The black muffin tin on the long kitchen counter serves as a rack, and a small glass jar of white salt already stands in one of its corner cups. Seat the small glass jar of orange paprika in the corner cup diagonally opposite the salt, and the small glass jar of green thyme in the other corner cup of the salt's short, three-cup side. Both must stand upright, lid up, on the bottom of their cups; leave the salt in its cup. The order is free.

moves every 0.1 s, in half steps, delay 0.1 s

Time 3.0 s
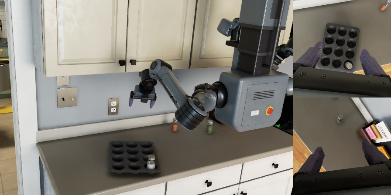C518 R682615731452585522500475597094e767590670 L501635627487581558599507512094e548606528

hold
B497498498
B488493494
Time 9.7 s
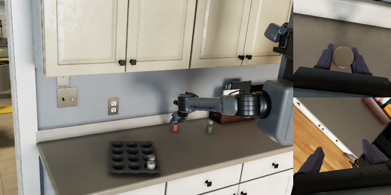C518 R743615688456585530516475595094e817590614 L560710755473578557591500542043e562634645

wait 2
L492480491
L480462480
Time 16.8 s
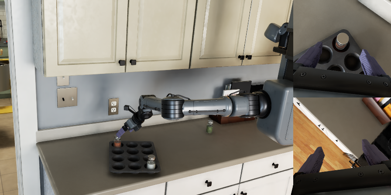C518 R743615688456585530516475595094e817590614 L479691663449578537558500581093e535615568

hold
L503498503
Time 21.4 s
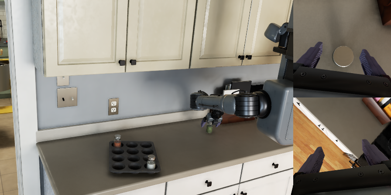C518 R743615688456585530516475595094e817590614 L621710756491579561599500515086e580635657

L500500500500500500463
hold
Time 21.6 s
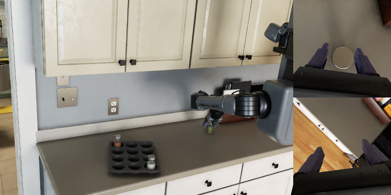C518 R743615688456585530516475595094e817590614 L621711756491579561599500515057e580635658

hold
hold
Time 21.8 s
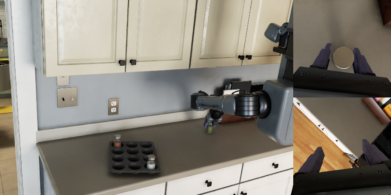C518 R743615688456585530516475595094e817590614 L621711756491579561599500516046e580635657

hold
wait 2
L490482488
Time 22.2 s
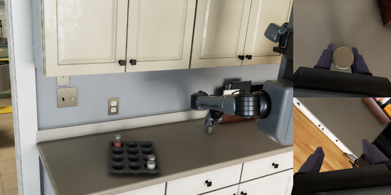C518 R743615688456585530516475595094e817590614 L621711756491579561599500516043e580635658

L474466472
L452460459500498500500
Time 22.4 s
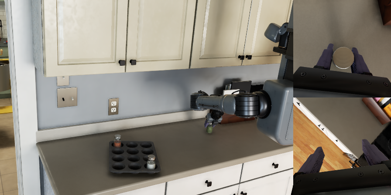C518 R743615688456585530516475595094e817590614 L621710755491579560599500515043e579635657

L441464445500494500500
L432468435500490500500
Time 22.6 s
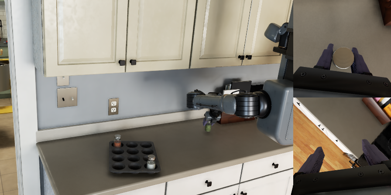C518 R743615688456585530516475595094e817590614 L616705750490579561599500516043e572633654

L425472430500488500500
L422478427500484500500
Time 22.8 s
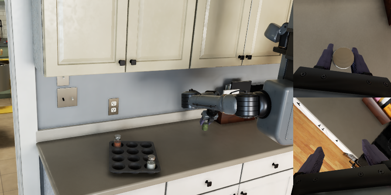C518 R743615688456585530516475596094e817590614 L609702743488579560598500519043e565631648

L421480425500482500500
L421484425500482500500e445482439
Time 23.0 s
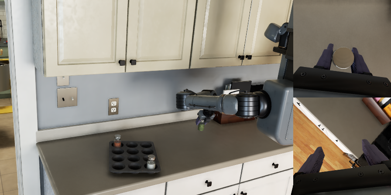C518 R743615688456585530516475596094e817590614 L600699735485579560597500525043e557630641

L420486424498482501500
L420488424498482501500
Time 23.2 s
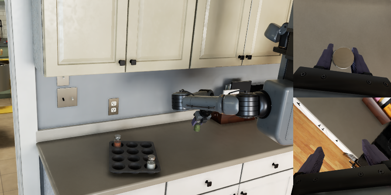C518 R743615688456585530516475595094e817590614 L592697727481579559595499531043e551629634

L420490424500480500500
L420492424500480500500
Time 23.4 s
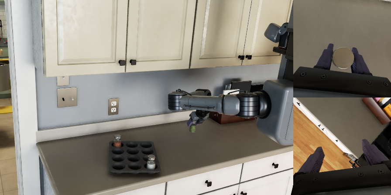C518 R743615688456585530516475595094e817590614 L583696719477579557593500538043e546627627

L420492424500480500500
L420492424500480500500
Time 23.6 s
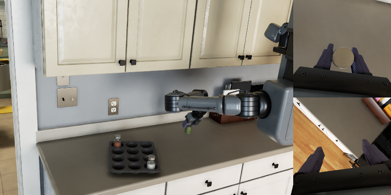C518 R743615688456585530516475596094e817590614 L574695710473579555590500544043e541626619

L420492424500480500500
L420494424498480501500
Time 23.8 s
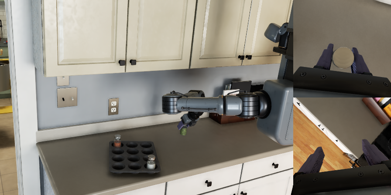C518 R743615688456585530516475596094e817590614 L565694702469579553586500551043e538625610

L421496423498480501500
L421496423500480500500
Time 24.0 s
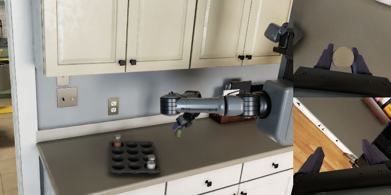C518 R743615688456585530516475596094e817590614 L556693693464579551582500558043e535623601

L420496424500480500500
L420496424500480500500
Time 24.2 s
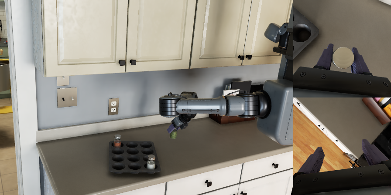C518 R743615688456585530516475595094e817590614 L548693684461579548577500564043e534621591

L421498423500480500500
L421498423500478500500
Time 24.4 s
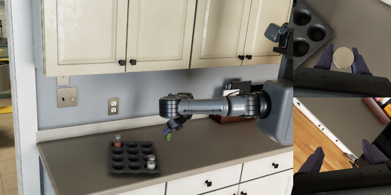C518 R743615688456585530516475595094e817590614 L539693676457579544572500569043e534619581

L421498423500480500500
L421500423500480500500
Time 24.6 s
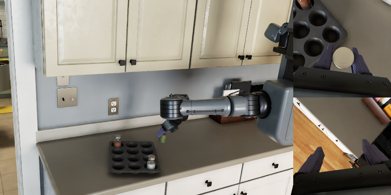C518 R743615688456585530516475596094e817590614 L530693667454579541566500575043e534616572

L421500423500480500500
L421500423500482500500e521482432
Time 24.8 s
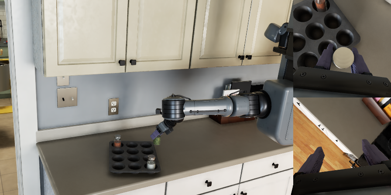C518 R743615688456585530516475595094e817590614 L521693659451579537560500580043e536613564

L421500423500482500500
L424502423500482500500
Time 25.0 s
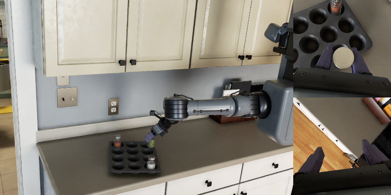C518 R743615688456585530516475595094e817590614 L513693650448579534554500584043e538611557

L423504421500482500500
L423506421500484500500e519486458
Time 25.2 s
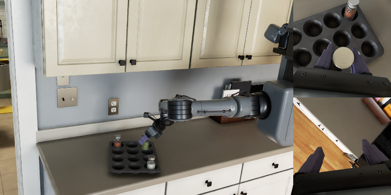C518 R743615688456585530516475595094e817590614 L504693642446579530548500587043e541609551

L423506424498484501500e521492463
L426506429500484500500
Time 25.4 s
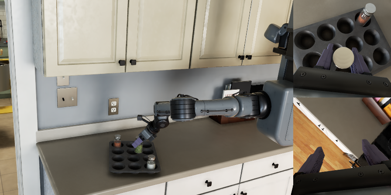C518 R743615688456585530516475596094e817590614 L496694633445579526543500590043e543607546

L432510432500486500500
L439510437
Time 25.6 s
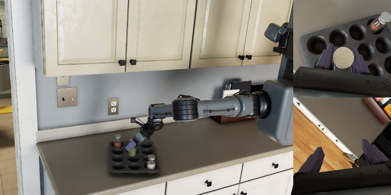C518 R743615688456585530516475595094e817590614 L487695625443579523537500593043e545606543

L448510447
L458512457
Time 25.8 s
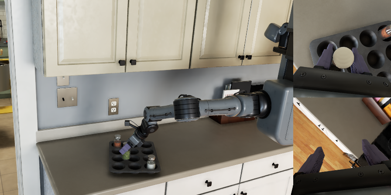C518 R743615688456585530516475595094e817590614 L480696618442579521534500594043e546605541

L467512467
L483508483
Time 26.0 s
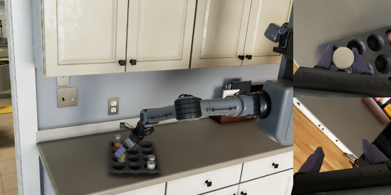C518 R743615688456585530516475595094e817590614 L476697613442579521534500594043e546605540

hold
L500498500
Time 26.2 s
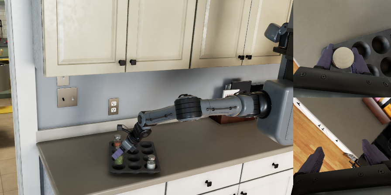C518 R743615688456585530516475595094e817590614 L473699611442579521534500594043e546604540

hold
hold
hold
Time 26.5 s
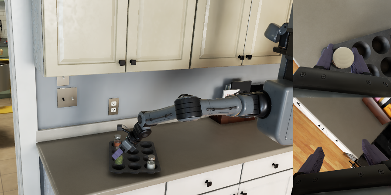C518 R743615688456585530516475595094e817590614 L473698611442579521534500594043e546604540

L498520501
L498542501
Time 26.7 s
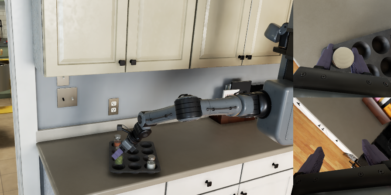C518 R743615688456585530516475595094e817590614 L473699611442579521534500594043e546604540

L500546500e489518515
L502536499
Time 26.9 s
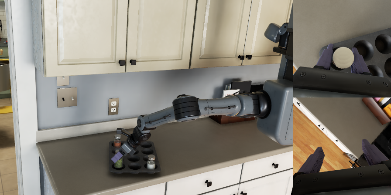C518 R743615688456585530516475595094e817590614 L473704611442579521534500594043e545605542

L500526500
L499518498
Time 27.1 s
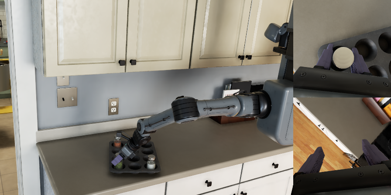C518 R743615688456585530516475595094e817590614 L473708611442579521534500594043e544607543

L500508500
hold
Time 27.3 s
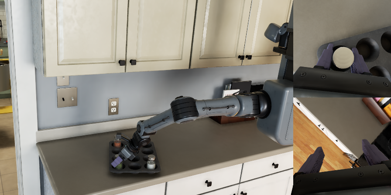C518 R743615688456585530516475595094e817590614 L473710611442579521534500594043e544608544

L500500500
hold
L500500500500500500510
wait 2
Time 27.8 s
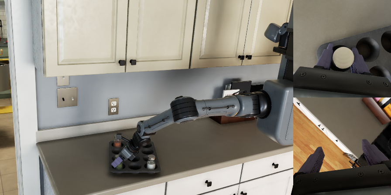C518 R743615688456585530516475595094e817590614 L473710611442579521534500594043e544608545

hold
hold
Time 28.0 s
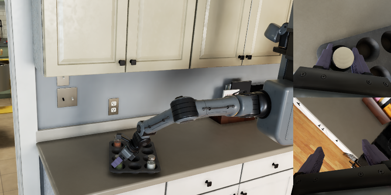C518 R743615688456585530516475595094e817590614 L473710611442579521534500594052e544608545

hold
L503496497500500500540
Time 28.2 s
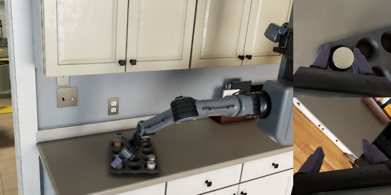C518 R743615688456585530516475595094e817590614 L473710611442579521534500594053e544608545

L516478494
L532456488
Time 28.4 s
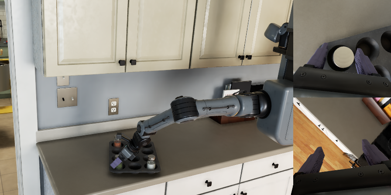C518 R743615688456585530516475595094e817590614 L474709611442579521534500594074e544608544

L547436484
L554426480
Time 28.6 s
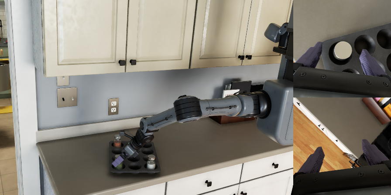C518 R743615688456585530516475595094e817590614 L478703609442579521534500594093e546605540

L554426480
L550432481e542480454
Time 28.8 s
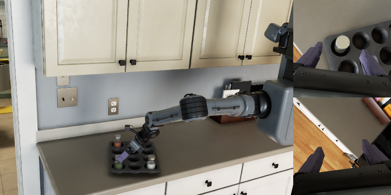C518 R743615688456585530516475595094e817590614 L484695607442579521534500594093e551602534

L544440484e539488459
L537452487
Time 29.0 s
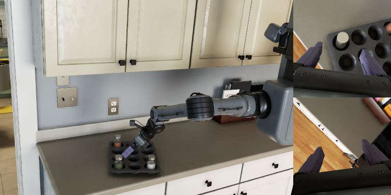C518 R743615688456585530516475595094e817590614 L490688605442579521534500594093e556599529

L520472493
hold
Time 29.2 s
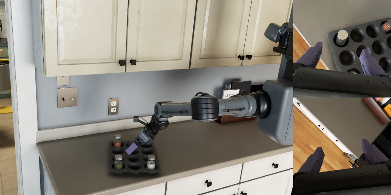C518 R743615688456585530516475595094e817590614 L493683604442579521534500594093e559598525

hold
hold
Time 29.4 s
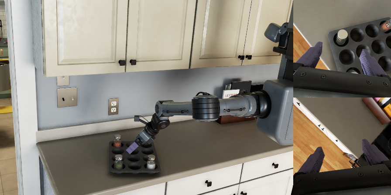C518 R743615688456585530516475595094e817590614 L493682604442579521534500594093e560597525

hold
hold
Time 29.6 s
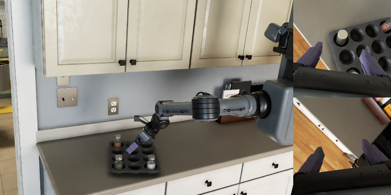C518 R743615688456585530516475595094e817590614 L493682604442579521534500594093e560597525

hold
hold
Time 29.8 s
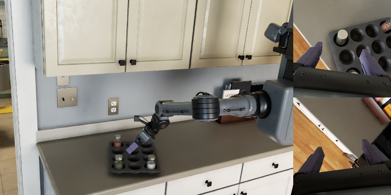C518 R743615688456585530516475595094e817590614 L493682604442579521534500594093e560597525

hold
hold
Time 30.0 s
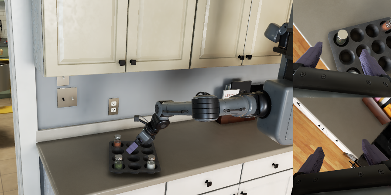C518 R743615688456585530516475595094e817590614 L493682604442579521534500594093e560597525

done
